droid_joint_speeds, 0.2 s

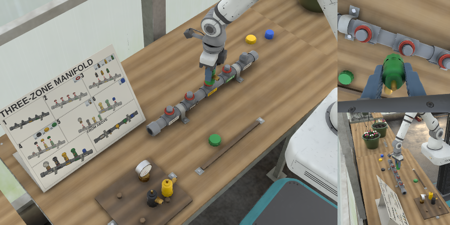R joints -13 32 116 0 32 -6, 521 103 148, -1 0 -100, 31 -95 0, 31. Torso joints 590. Base. Camera -48 947 1228, 41 -46 -79, -75 -67 0

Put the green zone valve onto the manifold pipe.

[0.52, 0.00, 0.04, 0.05, -0.02, -0.39, 0.82, 0.000, 0.000, 0.000, 0.00]
